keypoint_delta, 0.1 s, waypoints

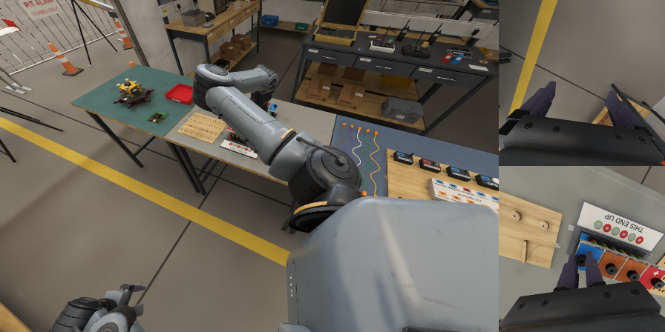R 49 615 640, 0 100 0, -99 0 -11, 18. L -375 696 -71, 0 100 0, -8 0 -100, 94. Base. Head -85 55. Camera 716, 0 82 57, 100 0 0

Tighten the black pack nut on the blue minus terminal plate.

R500501500481499487520499512 L500499500 B501501499 E505500
